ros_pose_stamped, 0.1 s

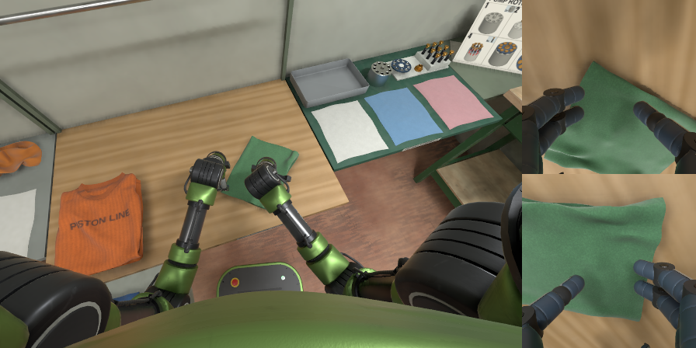R 451 -46 899, 13 4 -99, -95 31 -11, 50, tips 0 -34 145, 12 33 146, -12 33 146. L 483 99 898, 10 -6 -99, 99 -3 10, 49, tips 0 34 145, 12 -33 147, -12 -33 146. Base. Head -5 63. Camera 95 -5 1675, 45 -4 -89, -9 -100 0
right_pose: {position: {x: 0.4510, y: -0.0455, z: 0.8990}, orientation: {x: -0.589, y: 0.806, z: -0.021, w: 0.063}}
right_gripper: {position: 0.0497}
right_thumb: {thumb_x: 0.0000, thumb_y: -0.0340, thumb_z: 0.1454}
right_index: {index_x: 0.0115, index_y: 0.0328, index_z: 0.1465}
right_middle: {middle_x: -0.0115, middle_y: 0.0329, middle_z: 0.1464}
left_pose: {position: {x: 0.4834, y: 0.0995, z: 0.8980}, orientation: {x: 0.719, y: 0.693, z: 0.016, w: 0.055}}
left_gripper: {position: 0.0494}
left_thumb: {thumb_x: 0.0000, thumb_y: 0.0337, thumb_z: 0.1451}
left_index: {index_x: 0.0115, index_y: -0.0327, index_z: 0.1465}
left_middle: {middle_x: -0.0115, middle_y: -0.0328, middle_z: 0.1465}
base: {forward: 0.0000, left: 0.0000, turn_left: 0.000}
head: {pan: -0.088, tilt: 1.101}

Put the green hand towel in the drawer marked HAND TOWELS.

right_pose: {position: {x: 0.4210, y: -0.0518, z: 0.8925}, orientation: {x: -0.560, y: 0.826, z: -0.014, w: 0.058}}
right_gripper: {position: 0.0527}
right_thumb: {thumb_x: 0.0000, thumb_y: -0.0355, thumb_z: 0.1454}
right_index: {index_x: 0.0115, index_y: 0.0335, index_z: 0.1465}
right_middle: {middle_x: -0.0115, middle_y: 0.0336, middle_z: 0.1464}
left_pose: {position: {x: 0.4684, y: 0.0826, z: 0.8924}, orientation: {x: 0.745, y: 0.665, z: 0.002, w: 0.054}}
left_gripper: {position: 0.0524}
left_thumb: {thumb_x: 0.0000, thumb_y: 0.0354, thumb_z: 0.1451}
left_index: {index_x: 0.0115, index_y: -0.0342, index_z: 0.1466}
left_middle: {middle_x: -0.0115, middle_y: -0.0342, middle_z: 0.1465}
base: {forward: 0.0000, left: -0.0001, turn_left: 0.000}
